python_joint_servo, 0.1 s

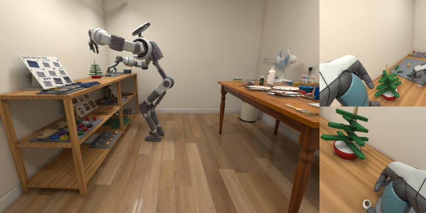R joints 76 55 -46 122 57 -70 37, 672 -160 858, -6 15 -99, 93 37 0, 26, tips 24 25 134, 25 87 135, 9 54 93. L joints 107 91 -56 126 110 -49 21, 585 302 1143, 6 -48 -87, -91 32 -25, 19, tips 22 -30 153, 23 -85 154, 9 -55 93. Torso joints 360. Base. Camera -574 2016 1020, 23 -94 -27, -97 -24 -2
right.servo_j([1.334, 0.954, -0.809, 2.132, 0.990, -1.221, 0.642])
right.gripper.move(0.026)
right.move_thumb(0.024, 0.025, 0.134)
right.move_index(0.025, 0.087, 0.135)
right.move_middle(0.009, 0.054, 0.093)
left.servo_j([1.874, 1.583, -0.977, 2.199, 1.913, -0.855, 0.368])
left.gripper.move(0.019)
left.move_thumb(0.022, -0.030, 0.153)
left.move_index(0.023, -0.085, 0.154)
left.move_middle(0.009, -0.055, 0.093)
torso.move(0.360)
base.move(0.000, 0.000, 0.000)

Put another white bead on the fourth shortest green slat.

right.servo_j([1.319, 0.965, -0.792, 2.113, 1.036, -1.187, 0.628])
right.gripper.move(0.023)
right.move_thumb(0.024, 0.026, 0.133)
right.move_index(0.025, 0.086, 0.136)
left.move_index(0.022, -0.085, 0.154)
